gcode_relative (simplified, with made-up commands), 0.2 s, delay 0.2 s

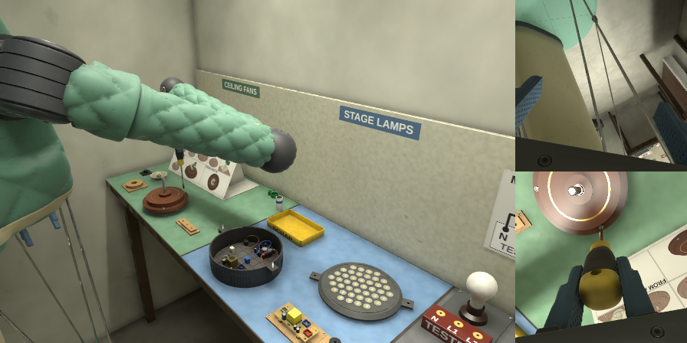R 652 -2 220, -1 1 -100, 61 79 0, 31. L 244 278 -7, -16 -65 -74, 51 -70 50, 110. Base. Camera -295 -895 679, 79 46 -41, 50 -87 -2

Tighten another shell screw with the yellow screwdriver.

T1 G91 G1 X0.2 Y-0.1 Z2.1 A0.0 B0.0 C24.2 S21.8
